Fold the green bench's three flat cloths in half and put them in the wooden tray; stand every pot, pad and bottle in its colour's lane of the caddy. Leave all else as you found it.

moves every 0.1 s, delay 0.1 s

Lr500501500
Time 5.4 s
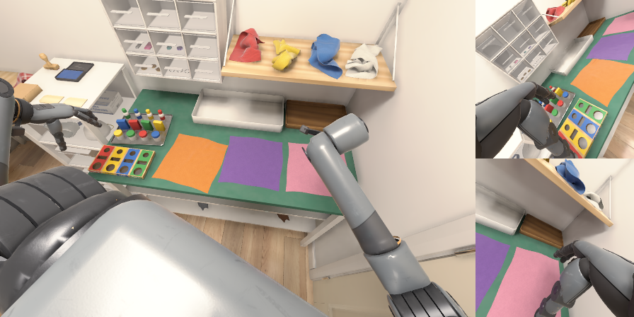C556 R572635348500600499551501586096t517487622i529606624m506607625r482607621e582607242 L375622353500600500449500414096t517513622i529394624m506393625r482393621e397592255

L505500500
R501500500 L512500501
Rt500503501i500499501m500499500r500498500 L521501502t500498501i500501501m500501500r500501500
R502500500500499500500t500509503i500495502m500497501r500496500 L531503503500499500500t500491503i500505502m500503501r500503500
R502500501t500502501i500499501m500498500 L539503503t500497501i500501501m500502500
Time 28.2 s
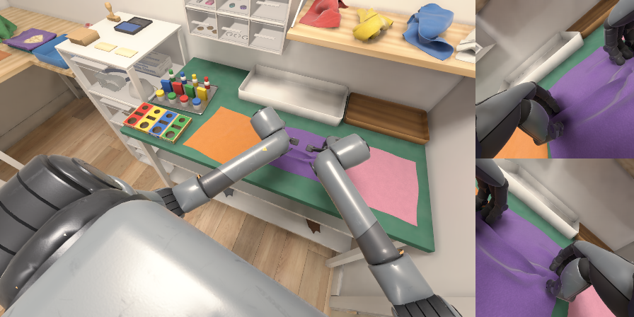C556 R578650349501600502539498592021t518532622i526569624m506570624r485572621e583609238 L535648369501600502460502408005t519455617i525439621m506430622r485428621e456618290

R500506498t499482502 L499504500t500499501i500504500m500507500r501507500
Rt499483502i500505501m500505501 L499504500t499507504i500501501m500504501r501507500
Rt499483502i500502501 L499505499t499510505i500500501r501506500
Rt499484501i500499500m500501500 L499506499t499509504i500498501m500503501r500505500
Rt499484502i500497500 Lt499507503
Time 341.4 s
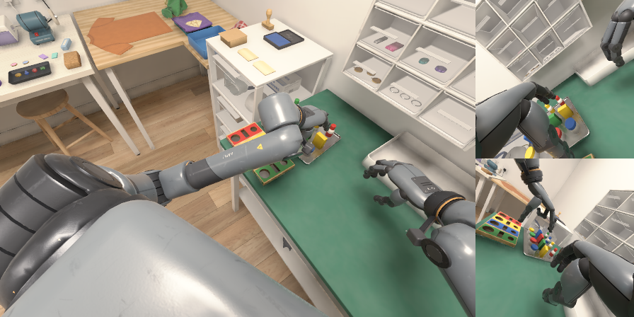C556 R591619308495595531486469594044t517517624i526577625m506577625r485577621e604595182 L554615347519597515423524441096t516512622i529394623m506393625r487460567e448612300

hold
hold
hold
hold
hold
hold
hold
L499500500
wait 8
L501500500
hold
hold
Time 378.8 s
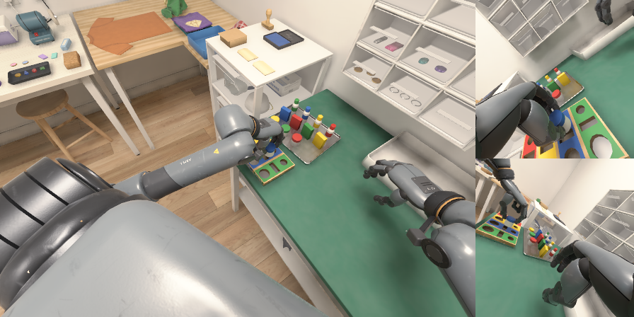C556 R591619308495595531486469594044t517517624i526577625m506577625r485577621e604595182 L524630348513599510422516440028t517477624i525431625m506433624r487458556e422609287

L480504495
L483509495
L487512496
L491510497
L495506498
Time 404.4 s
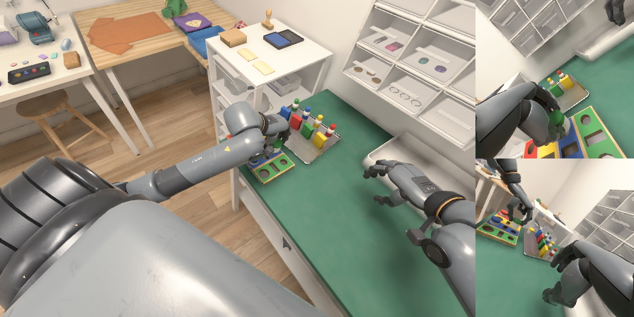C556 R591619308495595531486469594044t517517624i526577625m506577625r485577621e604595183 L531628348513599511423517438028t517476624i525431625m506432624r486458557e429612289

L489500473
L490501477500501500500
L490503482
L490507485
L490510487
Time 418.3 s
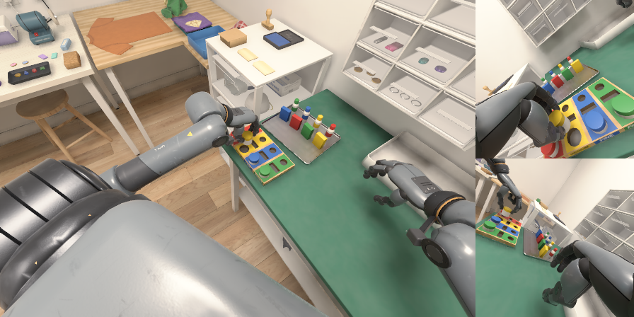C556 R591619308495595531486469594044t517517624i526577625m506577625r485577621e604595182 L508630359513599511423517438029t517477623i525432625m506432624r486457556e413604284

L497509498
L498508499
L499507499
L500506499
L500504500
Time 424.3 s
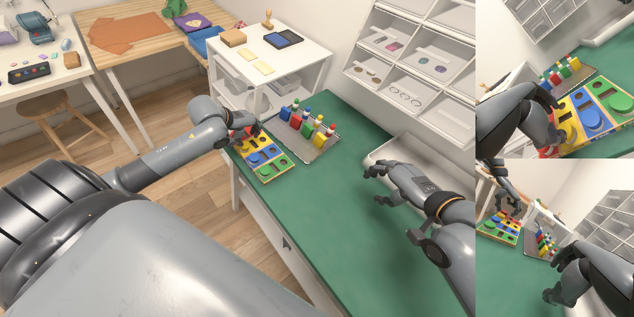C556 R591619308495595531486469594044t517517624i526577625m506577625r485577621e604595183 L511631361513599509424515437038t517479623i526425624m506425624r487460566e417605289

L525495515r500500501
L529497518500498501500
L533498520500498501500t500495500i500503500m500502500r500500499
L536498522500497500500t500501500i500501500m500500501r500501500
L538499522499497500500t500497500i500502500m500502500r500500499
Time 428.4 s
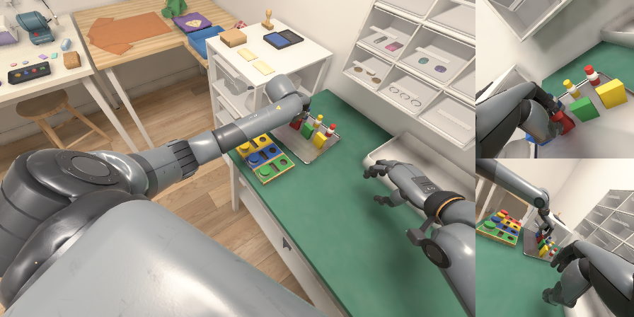C556 R591619308495595531486469594044t517517624i526577625m506577625r485577621e604595183 L557637390509599508429512430012t517469623i525441625m506441624r487460559e464602315

L500495500
L499493500
L498491499r500499499
L497489498
L493489495
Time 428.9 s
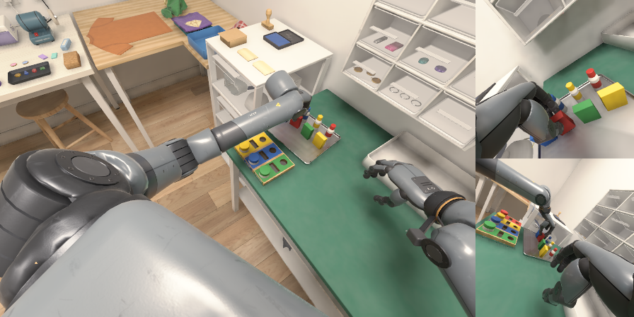C556 R591619308495595531486469594044t517517624i526577625m506577625r485577621e604595182 L556633389509599508430512430012t517469623i525441625m506441624r487458557e463602315

L486490492500501500500
L482491491
L480493491500502500500
L478495491500503501500
L475497491500503501500
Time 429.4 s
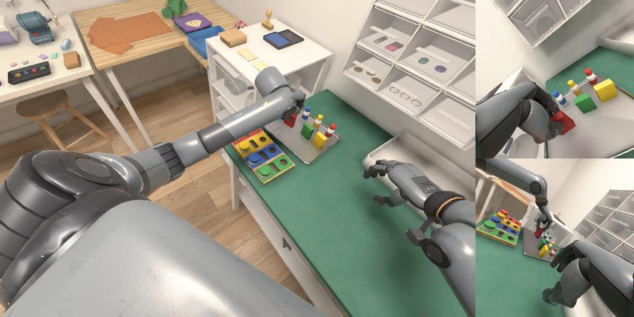C556 R591619308495595531486469594044t517517624i526577625m506577625r485577621e604595182 L546629384509599508427512432012t517469623i525441625m506441624r487458557e453604313

L471498493500504501500
L468498495499505501500
L466498495499505500500
L465499495500506500500
L466499496500506501500
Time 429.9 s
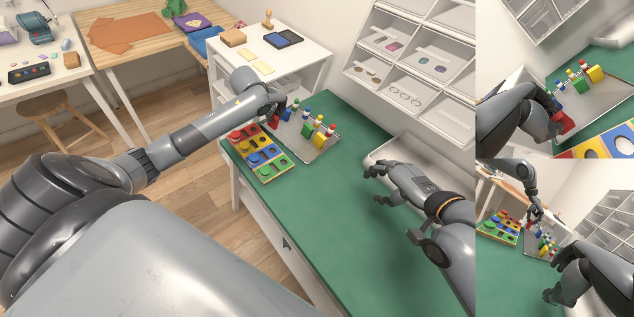C556 R591619308495595531486469594044t517517624i526577625m506577625r485577621e604595182 L529628381509599507421512439012t517469623i525441625m506441624r487458557e437604309

L468499497500505501500
L471499496499504501500
L475500496499503501500
L478501495500502500500
L480502495500501500500
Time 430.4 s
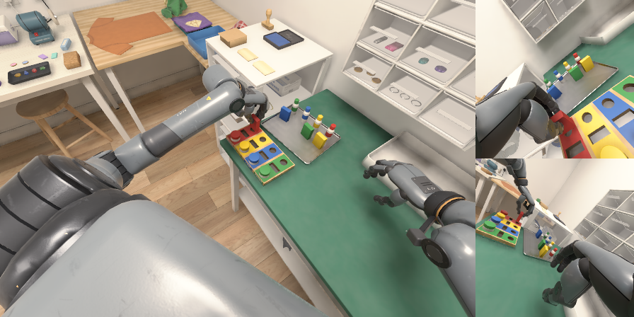C556 R591619308495595531486469594044t517517624i526577625m506577625r485577621e604595182 L514628378508599507417511445012t517469623i525441625m506441624r487458557e424601304

L483503496
L487504496500501500500
L492505498
L496506499
L498506499499500501500
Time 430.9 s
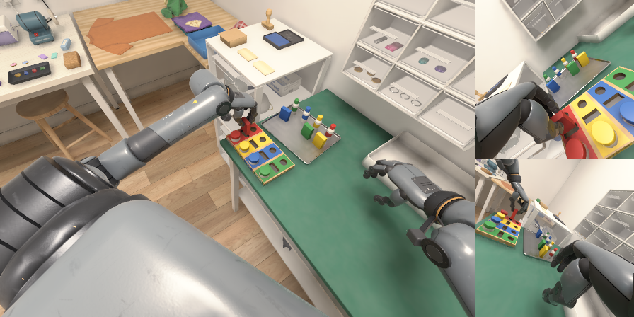C556 R591619308495595531486469594044t517517624i526577625m506577625r485577621e604595182 L507630377508599507417511446012t517469623i525441625m506441624r487458557e419600300

L499505499
L500503500500500500500m500505498r500499500
L500501500
hold
hold
L500500500
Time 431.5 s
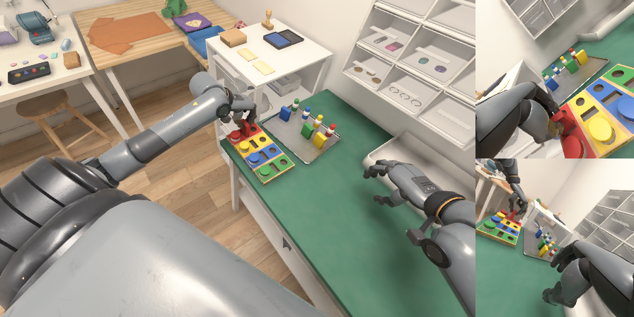C556 R591619308495595531486469594044t517517624i526577625m506577625r485577621e604595182 L507632376508599506416510446012t517469623i525441625m506441624r486457557e419601300

L500501500
L500502500499500501500
L500502500
L501502501
L501502500
L500502500
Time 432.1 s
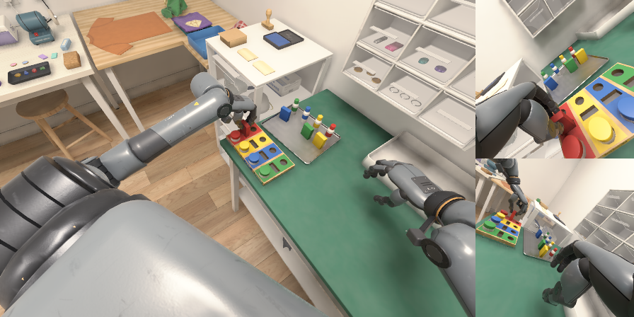C556 R591619308495595531486469594044t517517624i526577625m506577625r485577621e604595182 L507633377507600505416509446012t517469623i525441625m506441624r486457557e420601300

L500503500
L500503500
L500503500
L500504500
L500504500
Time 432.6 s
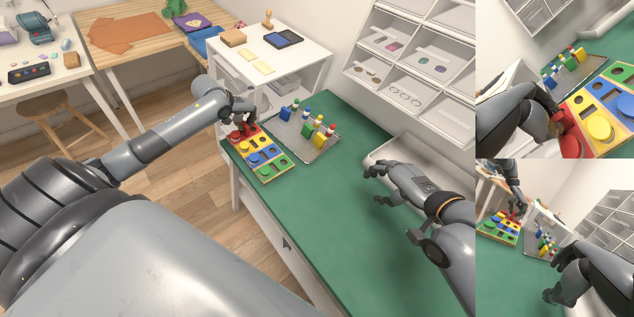C556 R591619308495595531486469594044t517517624i526577625m506577625r485577621e604595182 L507635377507600505416509446012t517469623i525441625m506441624r486457557e420601300

L500504500
L500503500
L500502499
hold
L500500500
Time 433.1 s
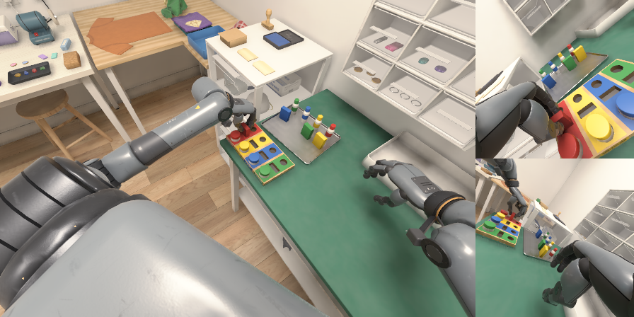C556 R591619308495595531486469594044t517517624i526577625m506577625r485577621e604595182 L507636377507600506416509446012t517469623i525441625m506441624r486457557e420601299

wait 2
Lt500496499i500502499m500502499
Lt500499500i500501500m500501500
Lt500501500i500499500m500499500
Lt500501500i500498500m500498500
Lt500502500i500497500m500497500
Lt500503500i500497500m500497500
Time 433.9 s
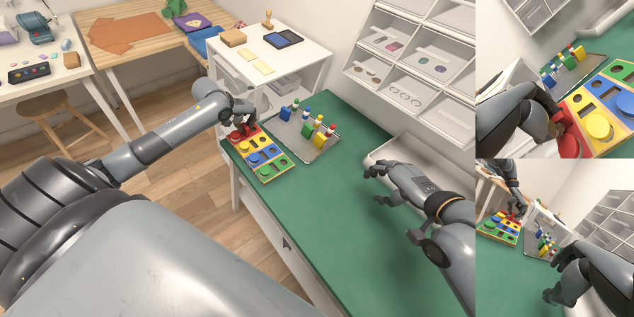C556 R591619308495595531486469594044t517517624i526577625m506577625r485577621e604595182 L507636377507600505416509446016t517471623i525439625m506439624r486457557e420601299

Lt500504500i500496500m500496500
Lt500502500i500495500m500496500r500501504
Lt500499500r500503506
Lt500499500m500498500r500502506
L500499500r500501505
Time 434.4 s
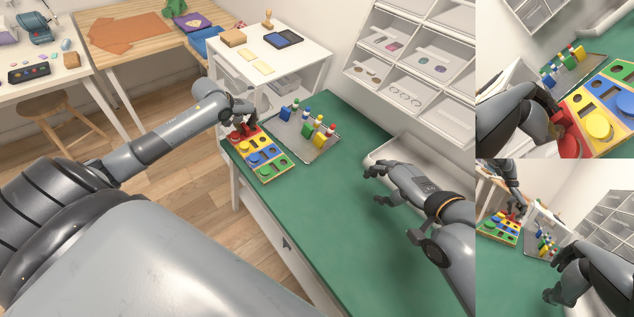C556 R591619308495595531486469594044t517517624i526577625m506577625r485577621e604595182 L507636377507600505416509446024t517473623i525433625m506434624r487460562e420601299

L500497500r500500504
L500494500
L500492500
L500490500r500500501
L500490500
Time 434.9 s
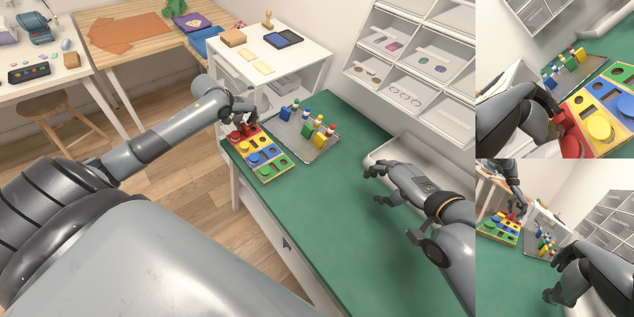C556 R591619308495595531486469594044t517517624i526577625m506577625r485577621e604595182 L507633377507600505416509446024t517473623i525433625m506433624r487460566e420601300

L501491501
L501493501
hold
L500499500
hold
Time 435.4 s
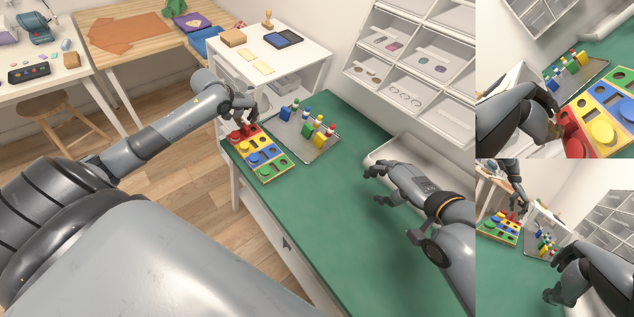C556 R591619308495595531486469594044t517517624i526577625m506577625r485577621e604595183 L508630377507600505416509446024t517473623i525433625m506433624r487460567e420600301

hold
L505498501t500501500m500499500
L510496502i500499500
L517495501
L523495500500501499500
L527497499
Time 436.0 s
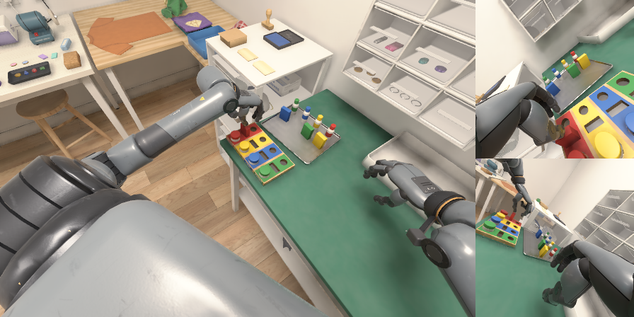C556 R591619308495595531486469594044t517517624i526577625m506577625r485577621e604595182 L515628377508600505416509446026t517474623i525432625m506432624r487460567e425600305

L531499497
L535499494
L538500492500501499500
L541500489
L542500488
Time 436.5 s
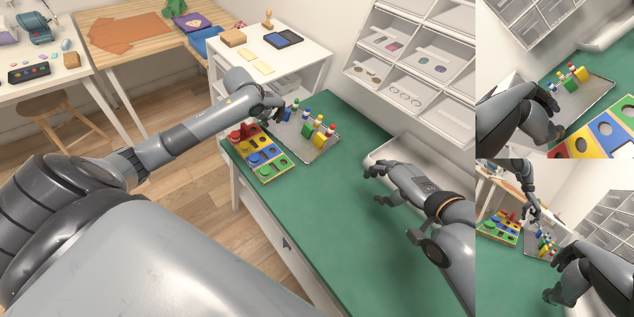C556 R591619308495595531486469594044t517517624i526577625m506577625r485577621e604595182 L534628374509600505416510447026t517474623i525432625m506432624r487460567e438603310

L542499488501501499500
L542499488
L540500488
L538500489500500499500
L534499491
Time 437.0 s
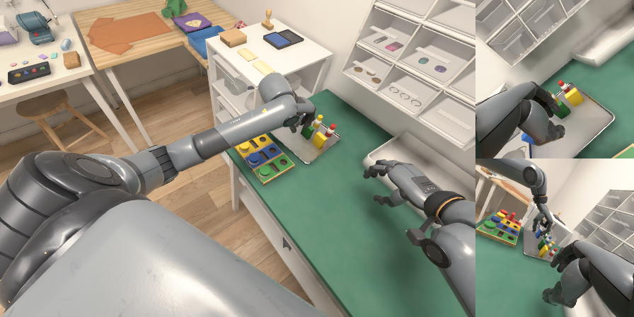C556 R591619308495595531486469594044t517517624i526577625m506577625r485577621e604595183 L557628368509599506415511448026t517474623i525432625m506432624r487460567e455604313

L530499494
L525501497
L522503499
L520506500
L517508500
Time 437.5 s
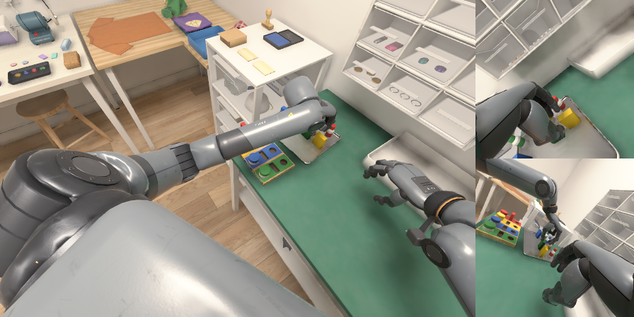C556 R591619308495595531486469594044t517517624i526577625m506577625r485577621e604595182 L571629367510599505415511448026t517474623i525432625m506432624r487460567e466603314

L512508500
L507509500
L503509500
L500508501
L500508501
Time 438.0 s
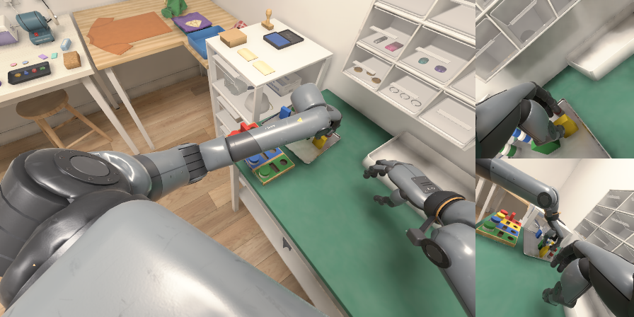C556 R591619308495595531486469594044t517517624i526577625m506577625r485577621e604595182 L575634367510599506415511448026t517474623i525432625m506432624r487460567e470603313

L500509500
L500508500
L500505500
hold
hold
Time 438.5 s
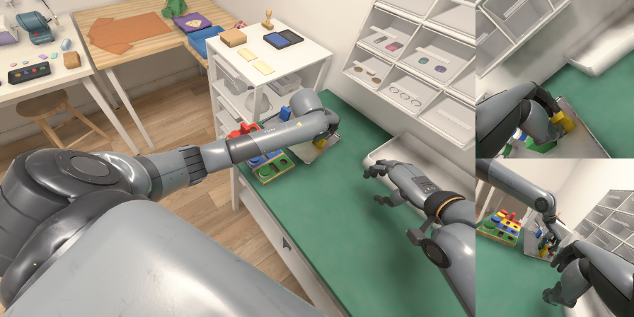C556 R591619308495595531486469594044t517517624i526577625m506577625r485577621e604595182 L575637367510599506415512448026t517474623i525432625m506432624r487460567e470604312

hold
Lt500495500i499506500m500505500
hold
Li499507499m500505500
Lt500496500i499507499m500505500
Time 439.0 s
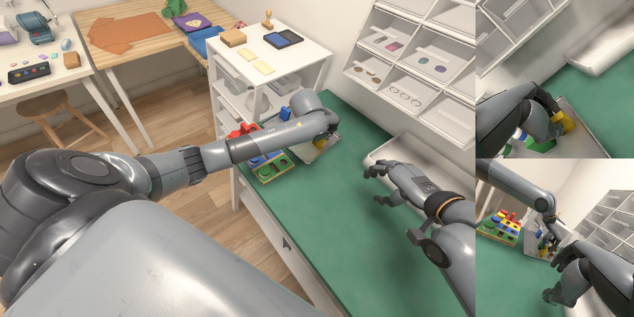C556 R591619308495595531486469594044t517517624i526577625m506577625r485577621e604595182 L575637367510599506415512448016t517470623i525438625m506437624r487460567e470604312

Lt500496500m500505500
Lt500501500i500499500m500505500
Lt500497499i500501499m500501499
L500501500t501492498i500503499m500501499r500500498
Lt501487497i500505499m500503498r500500497
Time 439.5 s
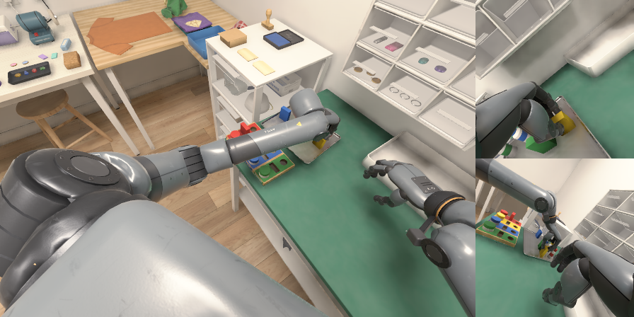C556 R591619308495595531486469594044t517517624i526577625m506577625r485577621e604595182 L575637367510599506415512448013t517469624i525440624m506440625r487460566e470604312

Lt501489497
Li499506498m500505498r500500497
Lr500500497
Lr500500497
hold
Lr500500497
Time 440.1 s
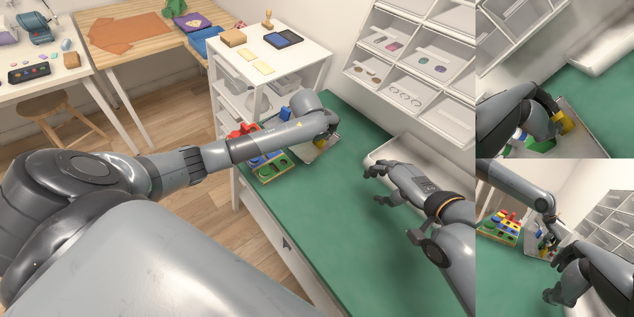C556 R591619308495595531486469594044t517517624i526577625m506577625r485577621e604595183 L575637367510599506415512448012t517468623i525441624m506440624r487460561e470604312

L499499500
L499497500
L500495500r500499498
L500492500
L498490499
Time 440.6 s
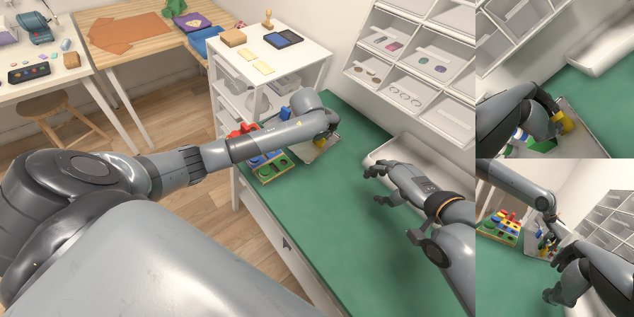C556 R591619308495595531486469594044t517517624i526577625m506577625r485577621e604595182 L575635367510599506415512448012t517468623i525441624m506440624r487459557e470603313

L495489498r500498499
L491489496
L485489493
L481491491
L479494491
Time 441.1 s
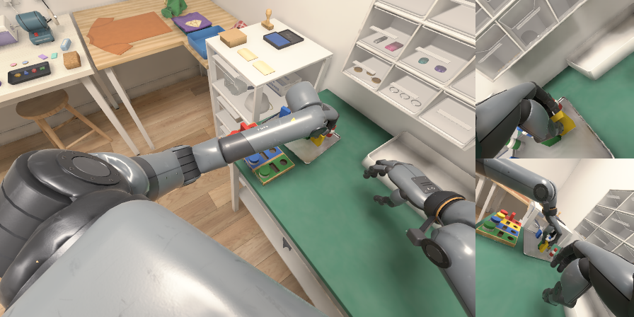C556 R591619308495595531486469594044t517517624i526577625m506577625r485577621e604595182 L569630364510599506415512448012t517468623i525441624m506440624r486457556e463605312

L478496493
L474497496500500500500
L471498499
L467499501500499500500
L465499502
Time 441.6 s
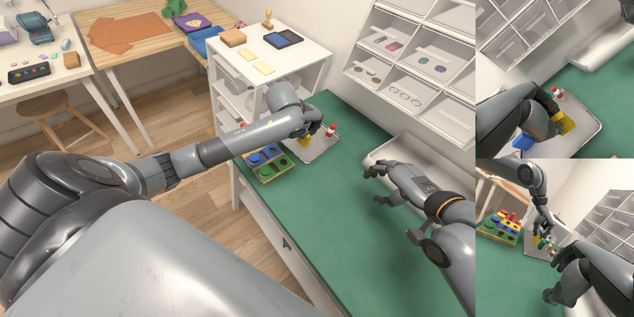C556 R591619308495595531486469594044t517517624i526577625m506577625r485577621e604595182 L554628362511599506416512448012t517468623i525441624m506440624r486457556e450607308

L464499503
L463499504501500500500
L464499505
L466499505500499500500
L467500504
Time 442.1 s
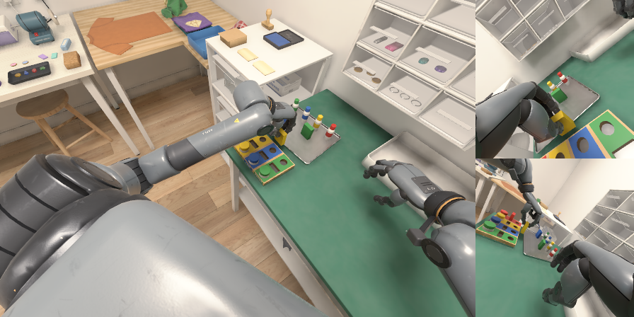C556 R591619308495595531486469594044t517517624i526577625m506577625r485577621e604595182 L534628364511599507416513447012t517468623i525441624m506440624r486457556e434606303

L471500503
L475500501500500500500
L477501500
L479502500
L482503500
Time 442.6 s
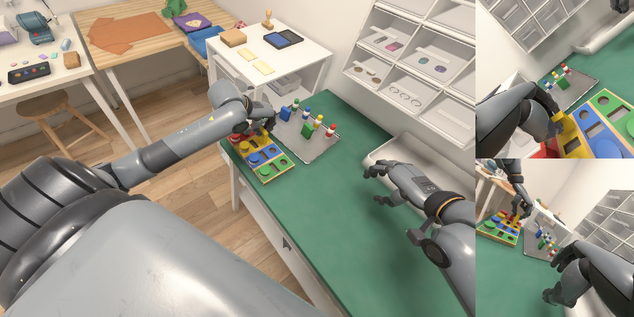C556 R591619308495595531486469594044t517517624i526577625m506577625r485577621e604595182 L520628364511599507416513447012t517468623i525441624m506440624r486457556e423604298

L486504499
L491505499
L495506499
L498505500
L499504500
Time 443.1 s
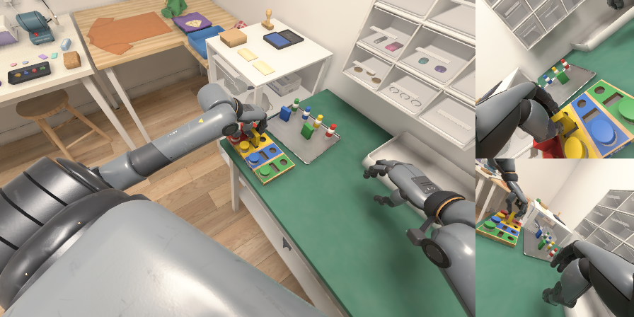C556 R591619308495595531486469594044t517517624i526577625m506577625r485577621e604595182 L515631364511599507416513447012t517468623i525441624m506440624r486457556e419603295

L500503500
hold
hold
L500500500
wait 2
L501500500500499500500
L501501500
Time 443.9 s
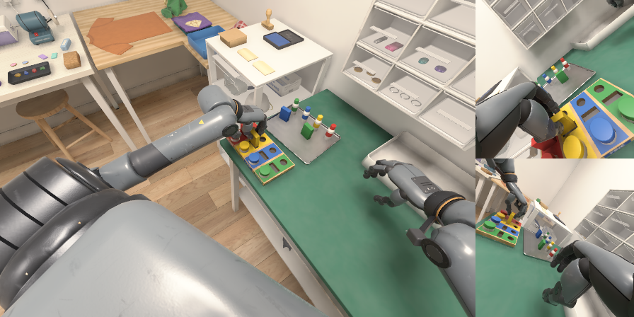C556 R591619308495595531486469594044t517517624i526577625m506577625r485577621e604595182 L515632364511599507417513446012t517468623i525441624m506440624r486457556e419604295

hold
L500502500
L500503500
L500503499
L500503499
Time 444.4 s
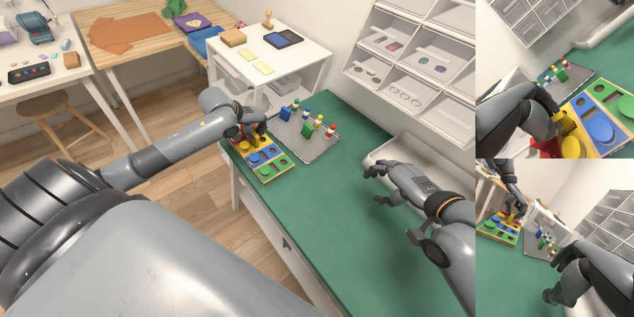C556 R591619308495595531486469594044t517517624i526577625m506577625r485577621e604595182 L516633364511599508417513446012t517468623i525441624m506440624r486457556e420604295

L500503500
L500500500
L500499500
hold
hold
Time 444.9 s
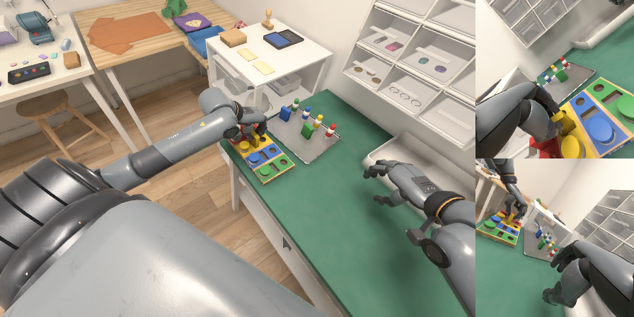C556 R591619308495595531486469594044t517517624i526577625m506577625r485577621e604595182 L515633364511599507417513446011t517468623i525441624m506440624r486457556e420604294

hold
hold
hold
hold
L500500499
hold
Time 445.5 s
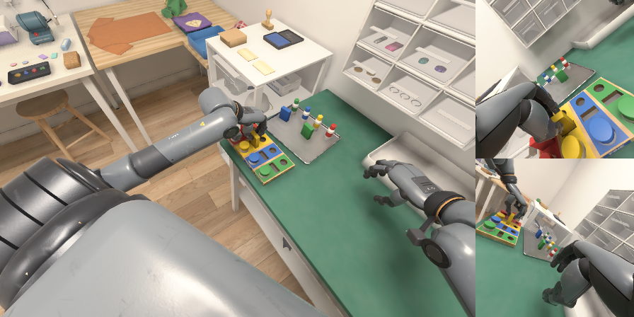C556 R591619308495595531486469594044t517517624i526577625m506577625r485577621e604595182 L515633364511599508417513446011t517468623i525441624m506440624r486457556e420604294

hold
L500501500
L499502500
L499503499
L500500500
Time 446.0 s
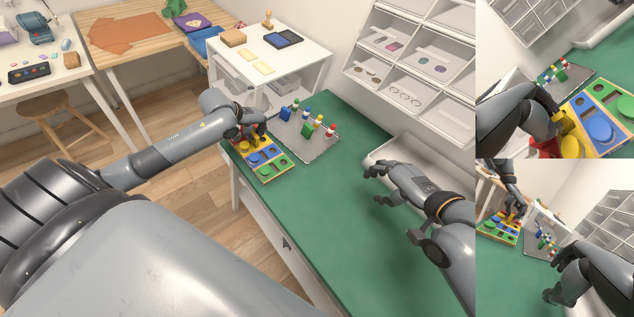C556 R591619308495595531486469594044t517517624i526577625m506577625r485577621e604595183 L515633364511599507417513446011t517468623i525441624m506440624r486457556e419604294

hold
hold
hold
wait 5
L500501499
L500502499
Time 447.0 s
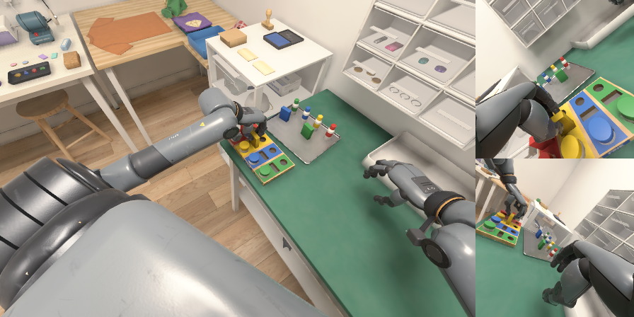C556 R591619308495595531486469594044t517517624i526577625m506577625r485577621e604595183 L515633364511599508417513446011t517468623i525441624m506440624r486457556e419604294

L500503500
L500503500
L500503500
L500503500
L500503500
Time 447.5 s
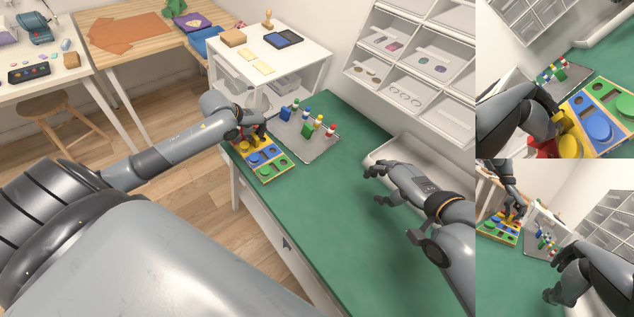C556 R591619308495595531486469594044t517517624i526577625m506577625r485577621e604595182 L515635364511599507417513446011t517468623i525441624m506440624r486457556e420604294

L500503500
hold
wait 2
Lt501494499i500504499m500502499
Lt500499500i500501500m500501500
Lt500501500i500499500m500499500
